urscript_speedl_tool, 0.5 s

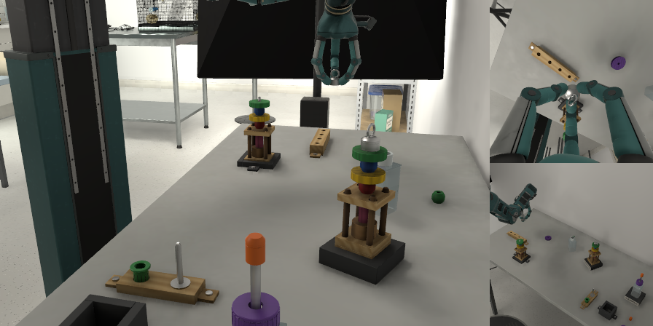R 207 191 1148, 0 100 0, -12 0 -99, 19, tips 0 -15 152, 16 9 152, -17 10 152. Base. Camera 372, 0 33 94, 100 1 0

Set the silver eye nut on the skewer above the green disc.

speedl(in_tool([0.000, 0.000, 0.000, 0.00, 0.00, 0.00]), a=5)
rq_move(248)
set_thumb([0.000, 0.000, 0.000])
set_index([0.000, 0.000, 0.000])
set_middle([0.000, 0.000, 0.000])
set_base([-0.261, 0.035, -0.555])
